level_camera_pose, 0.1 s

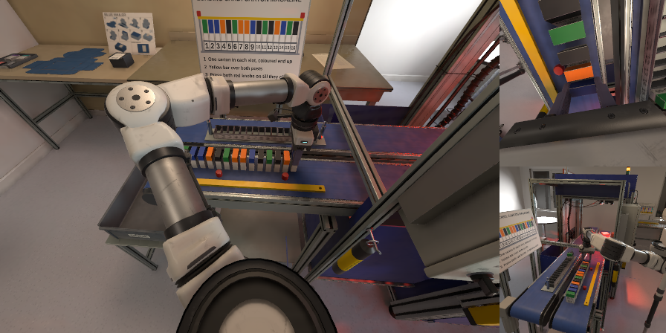R 145 435 431, -1 100 -1, 7 1 100, 43. Base. Camera 1394, 0 75 66, 100 0 0
R536609358499600499507501600043 B500500500

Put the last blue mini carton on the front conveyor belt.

R536611358499600499507501600037
